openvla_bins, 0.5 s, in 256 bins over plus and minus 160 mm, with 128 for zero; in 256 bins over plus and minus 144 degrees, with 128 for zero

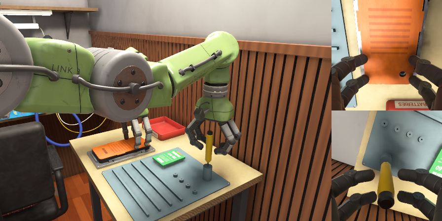R 121 103 643, 0 94 33, -82 -19 54, 30, tips 18 -23 130, 18 23 131, -18 23 131, -18 -23 131. L -98 96 808, 0 94 34, -53 -28 80, 61, tips 19 40 146, 18 -37 146, -18 -36 146, -18 45 147. Base. Camera 1218, 0 -94 -34

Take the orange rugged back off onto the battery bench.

128 128 128 128 128 128 61 128 128 128 128 128 128 128 128 128 128 128 128 128 119 124 128 128 128 94 128 123 127 128 134 126 128 134 126 128 122 126 128 128 128
